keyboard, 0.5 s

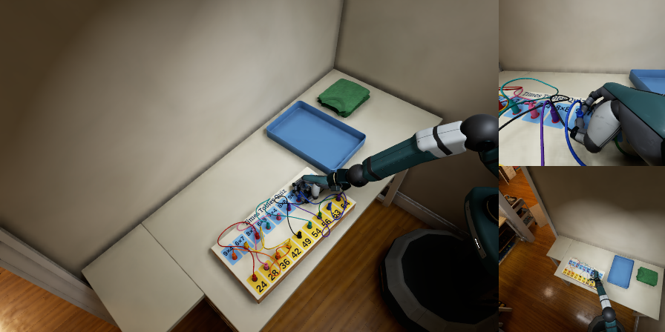R 101 1036 631, -57 72 -40, -60 -3 80, 2, tips 19 35 106, 20 58 108, 7 45 62. Base. Camera 1098, -6 79 61, 100 8 0

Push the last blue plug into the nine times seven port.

> f7 x2
